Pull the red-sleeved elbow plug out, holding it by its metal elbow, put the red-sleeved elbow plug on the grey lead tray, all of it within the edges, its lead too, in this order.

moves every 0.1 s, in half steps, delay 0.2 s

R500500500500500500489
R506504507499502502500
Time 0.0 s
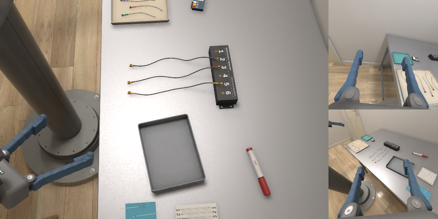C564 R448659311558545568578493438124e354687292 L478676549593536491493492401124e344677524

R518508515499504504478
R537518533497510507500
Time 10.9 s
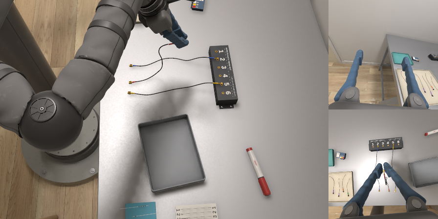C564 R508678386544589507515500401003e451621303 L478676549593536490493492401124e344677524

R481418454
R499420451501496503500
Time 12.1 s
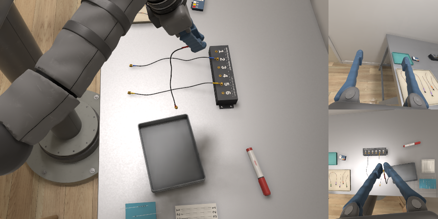C564 R519647358541591509520501402003e439606290 L478676549593536491493492401124e344677524

R538508446
R528508455
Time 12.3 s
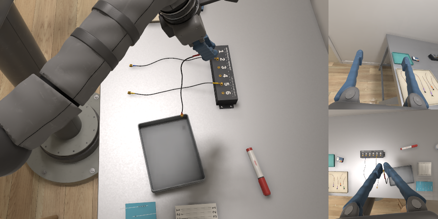C564 R524648353541591509521500402003e439607289 L478676549593536491493492401124e344677524

R517506472500500500500
hold
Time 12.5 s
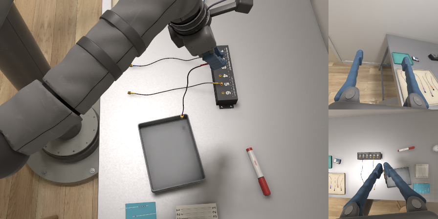C564 R527648349541591509521500402003e439607289 L478676549593536491493492401124e344677524

R501500496
hold
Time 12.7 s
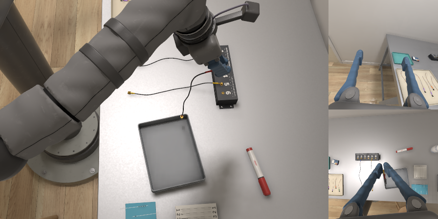C564 R529649345541591509521500402003e438608288 L478676549593536491493492401124e344677524

hold
hold
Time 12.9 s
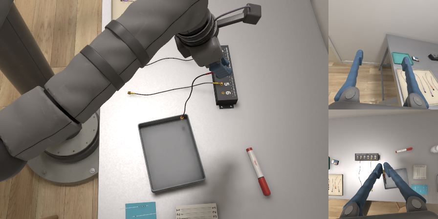C564 R529649345541591509521500402003e438608288 L478676549593536491493492401124e344677524

hold
hold
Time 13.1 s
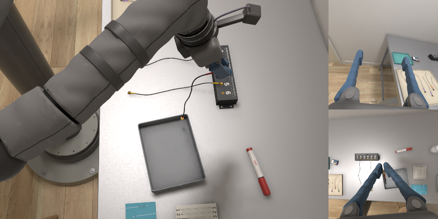C564 R529649345541591509521500402003e438608288 L478676549593536491493492401124e344677524

hold
hold
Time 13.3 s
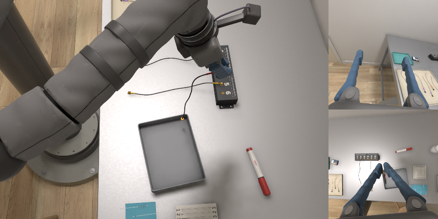C564 R529649345541591509521500402003e438608288 L478676549593536491493492401124e344677524

hold
hold
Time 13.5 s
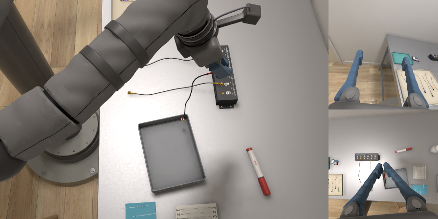C564 R529649345541591509521500402003e438608288 L478676549593536491493492401124e344677524

hold
hold
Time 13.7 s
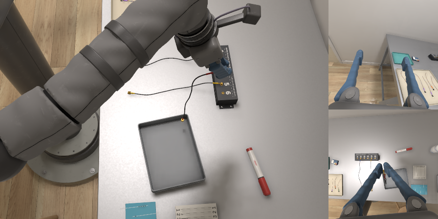C564 R529649345541591509521500402003e438608288 L478676549593536491493492401124e344677524

hold
hold
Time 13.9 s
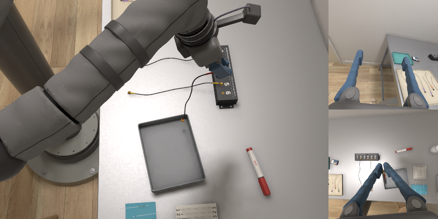C564 R529649345541591509521500402003e438608288 L478676549593536491493492401124e344677524

hold
hold
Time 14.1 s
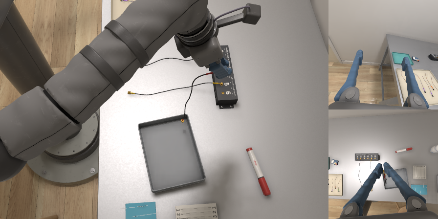C564 R529649345541591509521500402003e438608288 L478676549593536491493492401124e344677524

R501510498
R500524496
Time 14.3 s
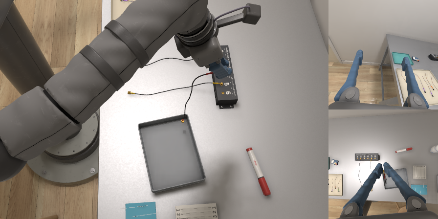C564 R529649345541591509521500402003e438608288 L478676549593536491493492401124e344677524

R495544490
R489556485
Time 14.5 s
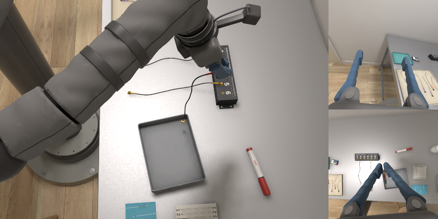C564 R529650345541591509521500402003e438608288 L478676549593536491493492401124e344677524

R476564478
R466566470
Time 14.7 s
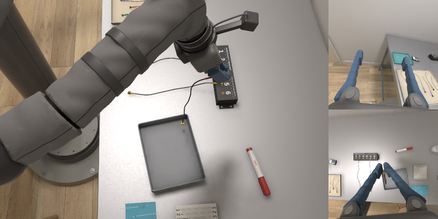C564 R528655344541591509521500402003e437611287 L478676549593536491493492401124e344677524

R458568463
R458570459
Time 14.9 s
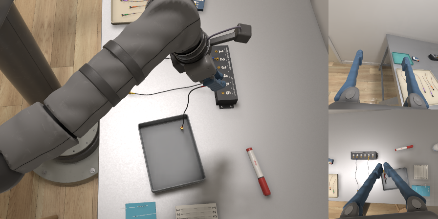C564 R525661341542591509521500402003e434614283 L478676549593536491493492401124e344677524

R466576453
R476584450
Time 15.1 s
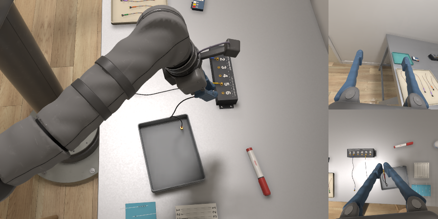C564 R523666339542590509521500402003e432616282 L478676549593536491493492401124e344677524

R488590446
R497594445500502500500
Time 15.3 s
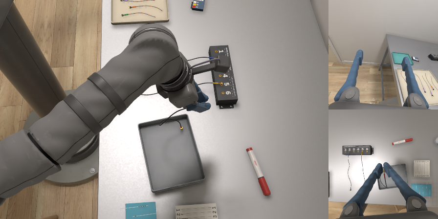C564 R519673335541591509521500402003e428620278 L478676549593536490493492401124e344677524

R506596445
R509596443
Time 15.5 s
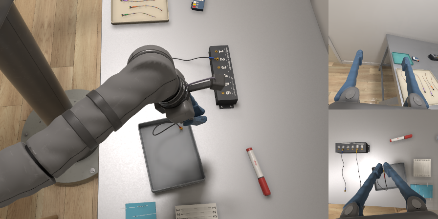C564 R519683329541591509521500402003e423626275 L478676549593536491493492401124e344677524

R510594446
R509588448
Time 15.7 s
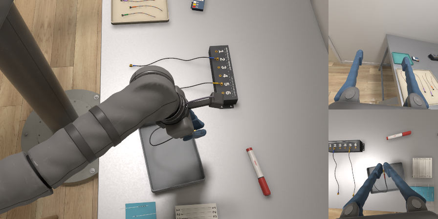C564 R519689325541591509521500402003e422628275 L478676549593536491493492401124e344677524

R507582453
R502576460
